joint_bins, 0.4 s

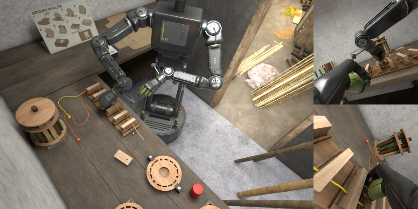R joints 69 40 -88 91 36 -96 82, 521 -305 32, -22 -29 -93, 81 -59 -1, 6, tips 15 32 125, 16 61 125, 6 43 74, -10 40 66, -21 39 59. L joints 49 20 -94 114 155 62 -83, 406 -125 77, 41 -49 -77, -76 28 -58, 0, tips 16 -41 124, 24 -50 125, 6 -50 125, -10 -41 60, -22 -40 55. Torso joints 456. Base. Camera 1202 59 1001, -63 -6 -77, -20 97 9

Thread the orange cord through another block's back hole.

128 128 128 128 128 128 128 1 128 134 129 129 123 128 128 128 128 128 128 128 128 128 128 128 128 128 128 128 128 128 0 128 128 128 128 128 128 128 128 128 128 128 128 128 128 128 128 128 128 128
